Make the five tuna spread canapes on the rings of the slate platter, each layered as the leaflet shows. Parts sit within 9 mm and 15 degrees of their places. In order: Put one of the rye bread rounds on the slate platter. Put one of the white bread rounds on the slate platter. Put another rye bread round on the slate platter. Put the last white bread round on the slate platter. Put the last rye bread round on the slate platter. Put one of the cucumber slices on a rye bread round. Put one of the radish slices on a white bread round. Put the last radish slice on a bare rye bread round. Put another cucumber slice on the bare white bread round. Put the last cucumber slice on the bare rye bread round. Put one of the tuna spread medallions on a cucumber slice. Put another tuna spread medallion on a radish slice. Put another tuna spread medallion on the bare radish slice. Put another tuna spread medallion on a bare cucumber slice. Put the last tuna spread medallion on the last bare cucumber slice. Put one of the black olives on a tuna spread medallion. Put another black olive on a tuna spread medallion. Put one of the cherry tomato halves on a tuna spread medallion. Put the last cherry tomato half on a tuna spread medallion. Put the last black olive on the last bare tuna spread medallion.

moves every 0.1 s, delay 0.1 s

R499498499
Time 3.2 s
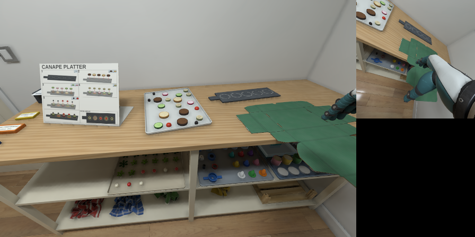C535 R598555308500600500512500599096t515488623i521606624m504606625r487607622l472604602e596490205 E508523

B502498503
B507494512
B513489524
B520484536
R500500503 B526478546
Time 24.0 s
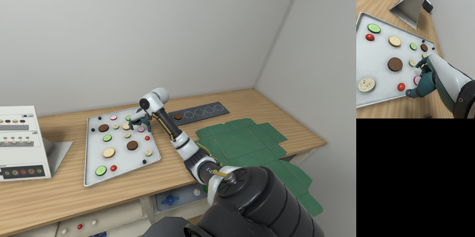C542 R457631367500600500400500510051t515502624i515592626m507544574r490540566l479539560e526619313 E454540

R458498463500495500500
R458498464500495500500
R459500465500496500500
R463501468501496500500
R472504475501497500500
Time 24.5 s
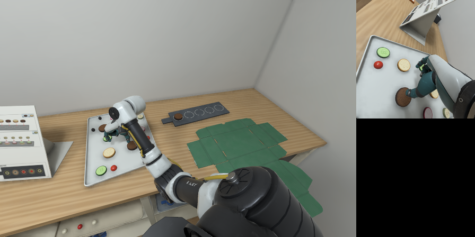C542 R434632347500600500400500501051t515502624i515592626m507544574r490540566l479539560e497622293 E454540

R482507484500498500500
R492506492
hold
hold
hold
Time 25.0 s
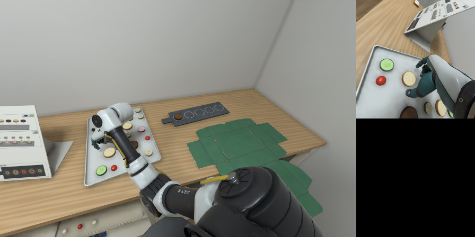C542 R427634342500600500400500498051t515502624i515592626m507544574r490540566l479539560e493621289 E454540

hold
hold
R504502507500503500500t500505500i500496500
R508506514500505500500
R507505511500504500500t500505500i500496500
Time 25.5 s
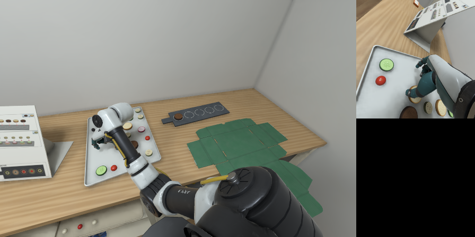C542 R428635344500600500400500501047t515504624i515590626m507544574r490540566l479539560e496622291 E454540

R503502504
R501507502501501500500t500507500i500493500m500500498r500500498l500501498
R502515502501502500500t500502500i500498500m499500500r500500499l501500500
R502516501t500506500i500494500m500500499r500500499l500500499
R501511500t500497500i500502500m500500502r500500501l500500501
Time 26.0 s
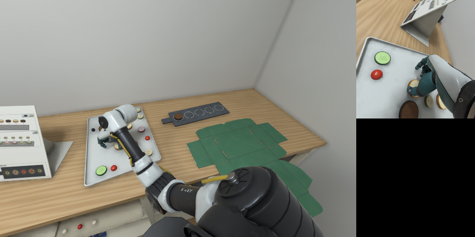C542 R430640347500600500400500504038t515511624i515583626m506544573r490540565l479539559e498623291 E454540

R500505499m500500501
hold
Ri500504500
R500500499i500504500
R500498499i500505500
R500491499
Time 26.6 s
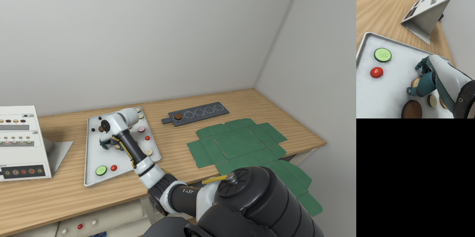C542 R430643347500600500400500505041t515508624i515584626m506543574r490540566l478539560e499624291 E454540

R500481498
R502475498i500499500
R505477498
R504486499i500498500
hold
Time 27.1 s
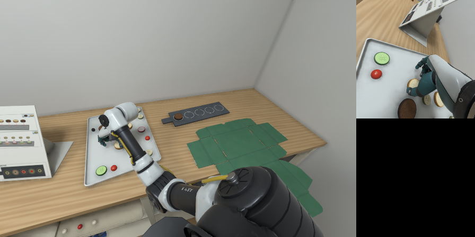C542 R432634347500600501400500505043t515508624i515587626m506543574r490540566l478539560e497622293 E454540

R500498499
hold
R500498498500501500500
R501498499500504500500
R502498501500508500500
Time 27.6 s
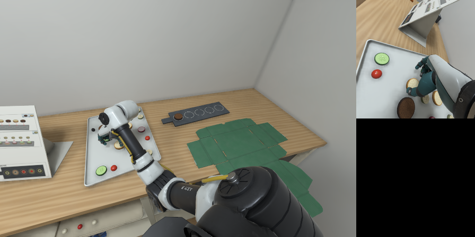C542 R432634347500600500400500505042t515508624i515586626m506543574r490540566l478539560e497622293 E454540

R503498503500513500500
R503498504500516500500
R503498504500518500500
R504498504500519500500
R504499504501519500500
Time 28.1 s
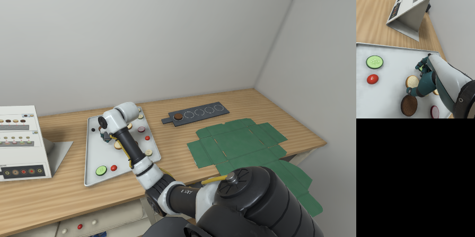C542 R433634350500600500405500532042t515508624i515586626m506543574r490540566l478539560e497624288 E454540

R504499505501519500500
R504498505500518500500
R504498504500517500500
R503499503501513499500
R502499501501509499500
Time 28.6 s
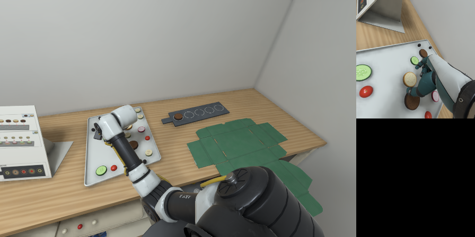C542 R435634353499600500419500559042t515508624i515586626m506543574r490540566l478539560e495624284 E454540

R501498500500505500500
R500498499
hold
hold
R498506500
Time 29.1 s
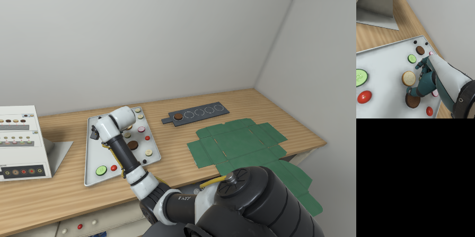C542 R435634353500600500424500565042t515508624i515586626m506543574r490540566l478539560e494624283 E454540

R497514501
R498518501
R499516500
R500512499
R500508498
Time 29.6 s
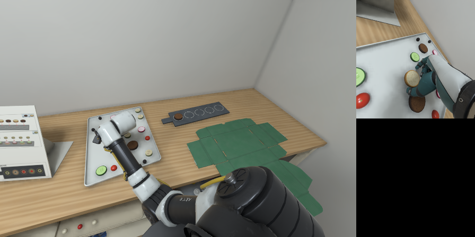C542 R435642354500600500424500565042t515508624i515586626m506543574r490540566l478539560e496626282 E454540

R500503498
hold
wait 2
R500499499t500504500i500495500
hold
Rt500504500
